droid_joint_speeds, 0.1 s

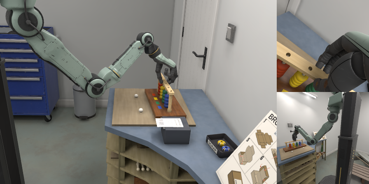R joints -26 35 97 -14 -96 19, 692 263 975, 0 1 -100, 100 2 0, 20, tips 20 37 148, 31 76 150, 9 76 149, -13 51 68. Torso joints 607. Base. Camera 391 -1043 1474, 11 91 -39, 99 -10 4

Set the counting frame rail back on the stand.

[0.00, -0.02, -0.02, 0.00, 0.03, 0.01, 0.95, 0.000, 0.000, 0.000, 0.000, 0.000, 0.000, 0.000, 0.000, 0.000, 0.000, 0.000, 0.000, 0.000, 0.000, 0.000, 0.00]
